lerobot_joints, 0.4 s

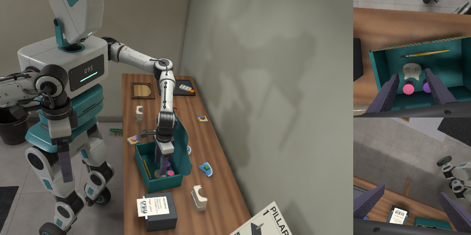R joints 149 65 -124 101 116 -106 -18, 383 -377 357, 0 0 -100, -77 64 0, 128. L joints 88 6 -102 68 93 -78 110, 515 3 68, 0 0 -100, -74 67 0, 61. Torso joints 378. Base. Camera 850 -768 955, -29 76 -59, 89 44 13
{"right_j1.pos": 149.4, "right_j2.pos": 65.3, "right_j3.pos": -124.1, "right_j4.pos": 101.3, "right_j5.pos": 116.1, "right_j6.pos": -106.5, "right_j7.pos": -17.5, "right_grip.pos": 100, "left_j1.pos": 88.2, "left_j2.pos": 5.7, "left_j3.pos": -102.3, "left_j4.pos": 68.1, "left_j5.pos": 92.8, "left_j6.pos": -77.8, "left_j7.pos": 109.9, "left_grip.pos": 48, "t1.pos": 378.4, "forward.pos": 0.0, "left.pos": 0.0, "turn_left.pos": 0.0}

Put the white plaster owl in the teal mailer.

{"right_j1.pos": 149.5, "right_j2.pos": 65.2, "right_j3.pos": -124.0, "right_j4.pos": 101.1, "right_j5.pos": 116.3, "right_j6.pos": -106.7, "right_j7.pos": -17.6, "right_grip.pos": 100, "left_j1.pos": 94.0, "left_j2.pos": 18.9, "left_j3.pos": -102.3, "left_j4.pos": 90.7, "left_j5.pos": 94.0, "left_j6.pos": -79.2, "left_j7.pos": 118.9, "left_grip.pos": 52, "t1.pos": 376.5, "forward.pos": 0.0, "left.pos": 0.0, "turn_left.pos": 0.0}
